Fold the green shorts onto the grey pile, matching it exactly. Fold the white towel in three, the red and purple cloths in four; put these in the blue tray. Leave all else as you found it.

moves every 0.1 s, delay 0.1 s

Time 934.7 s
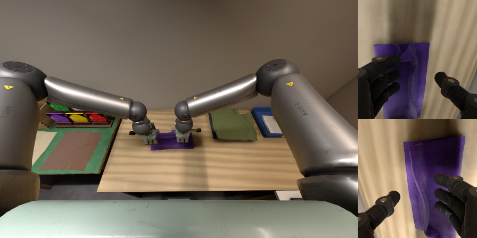C552 R502656345498593537505537407050t500465645i523533647m500533647r477533646e564547323 L461656343498593537495463593050t500535645i523467646m500467647r477467647e403544315 E500552

R501513499 L500514498
R501513499 L500513499
R501514498 L500514497e496516500
R500513499 L501513497e494521497
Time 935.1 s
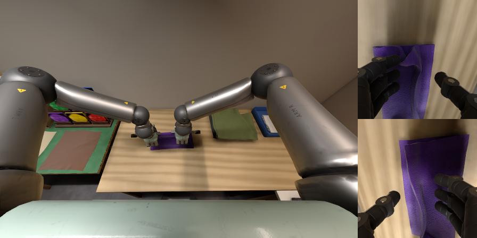C552 R502662345498593537505537407050t500465645i523533647m500533647r477533646e563551323 L461662342498593537494462593050t500535645i523467646m500467647r477467647e403550315 E500552

R500513499 L500514498
R501514499 L500515498
R501513499 L501513498
R501512499 L501512498
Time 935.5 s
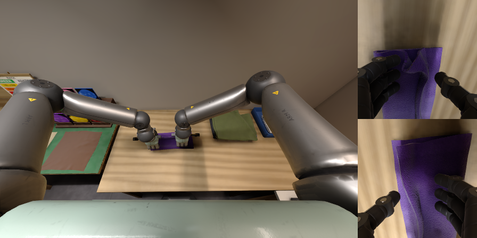C552 R502669345498593537505537407050t500465645i523533647m500533647r477533646e563555323 L461669341498593537494463593050t500535645i523467646m500467647r477467647e403557314 E500552

R500507499 L501507499
hold
hold
hold
R501499503 L500499503
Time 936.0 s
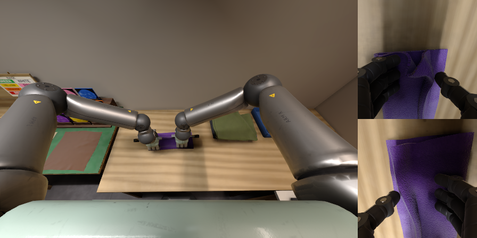C552 R502671345498593537505537407050t500465645i523533647m500533647r477533646e562557323 L461671341498593538494462592050t500535645i523467646m500467647r477467647e403558314 E500552

R501499507 L500499507
R500499509 L500499509
R500499509 L500499509
R500499508 L500499509
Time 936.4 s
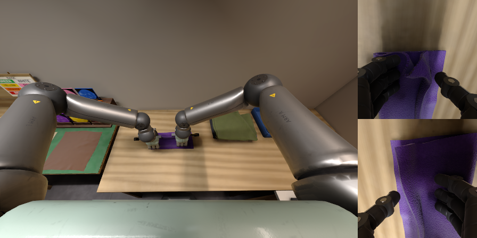C552 R502671348498593537505537407050t500465645i523533647m500533647r477533646e562557323 L461671345498593537494462593050t500535645i523467646m500467647r477467647e403558314 E500552

R500499508 L500499509
R500499508 L500499509
R500499508 L500499508
R500499508 L500499508
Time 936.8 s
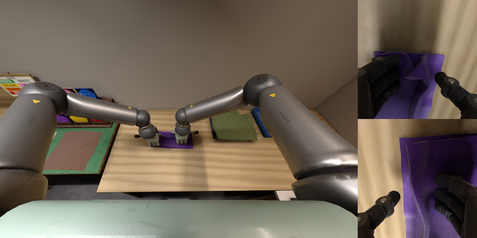C552 R502670353498593537505537407050t500465645i523533647m500533647r477533646e562557323 L460671349498593537494462593050t500535645i523467646m500467647r477467647e403558314 E500552

R500499508 L501499509
R500499509 L501499509
R500499509 L500499509
R500499508 L500499508
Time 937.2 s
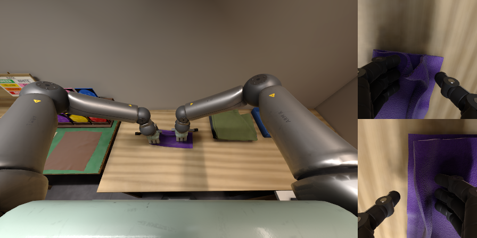C552 R502670356498593537505537407050t500465645i523533647m500533647r477533646e562557323 L460671353498593537494462593050t500535645i523467646m500467647r477467647e404558315 E500552

R500499508 L500499509
R500499508500499500500 L500499509
R501499509 L500499509
R501499509 L501499508
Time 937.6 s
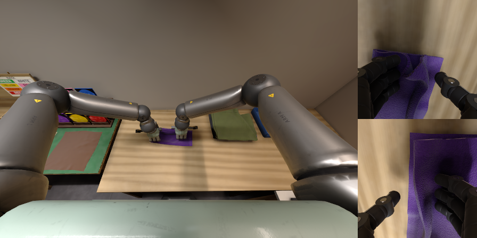C552 R501670360497593537506537407050t500465645i523533647m500533647r477533646e561557323 L460671357498593537494462593050t500535645i523467646m500467647r477467647e404558315 E500552

R500499508 L501499508
R499499507 L500499509
R500499508 L500499508e505497503
R500499509 L500499508
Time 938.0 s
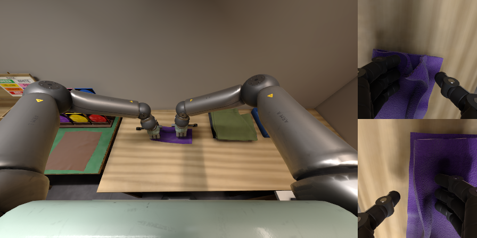C552 R501670364497593537506537407050t500465645i523533647m500533647r477533646e560557323 L460671361498593537494463593050t500535645i523467646m500467647r477467647e406557316 E500552

R500499509 L500499509500500500500
R500499508 L500499509
R500499507 L500499508
R500499504 L500499505
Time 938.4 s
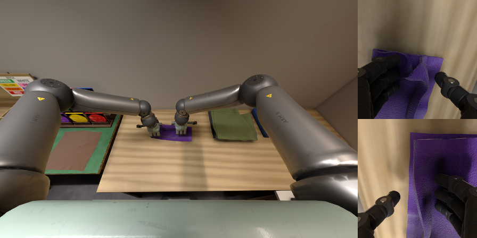C552 R501670368497593537506537407050t500465645i523533647m500533647r477533646e559557323 L460671365498593537494463593050t500535645i523467646m500467647r477467647e407557316 E500552

hold
R501499499
hold
hold
hold
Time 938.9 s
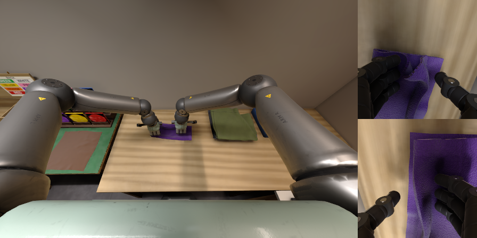C552 R501670369497593537506537407050t500465645i523533647m500533647r477533646e559557323 L460671366498593537494463593050t500535645i523467646m500467647r477467647e407557316 E500552

L501500499
L501502499
L501503499
L500503499
L500503499
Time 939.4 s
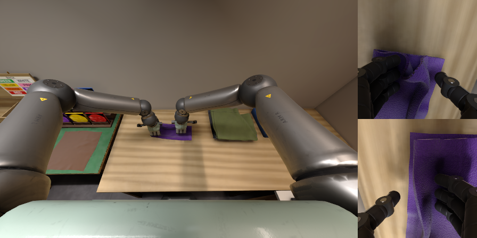C552 R501670369497593537506537407050t500465645i523533647m500533647r477533646e559557323 L460672367498593537494463593050t500535645i523468646m500467647r477467647e408557316 E500552

Lr500501500
L500499499m500499500r500500499
Li500498501r500499500
Lr500499500
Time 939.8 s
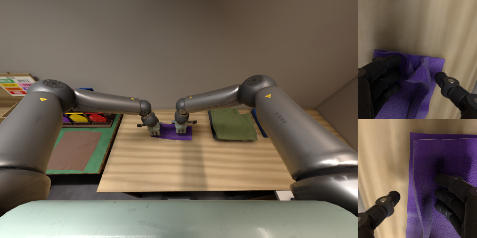C552 R501670369497593537506537407050t500465645i523533647m500533647r477533646e559558323 L460672366498593537494463593050t500535645i523468646m500468647r477467646e407557316 E500552

hold
Lm500499500
Lr500500501
Li500498500m500498500
R501499502
R501499505
R500499506
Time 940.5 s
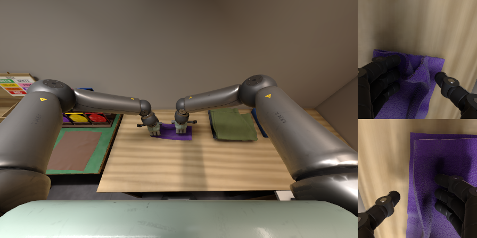C552 R501670370497593537506537407050t500465645i523533647m500533647r477533646e559558323 L460672367498593537494463593050t500535645i523467647m500467646r477467647e407557316 E500552

R500499506
R500499507
R500499507 Lr500499500
R500499506 Li500498500
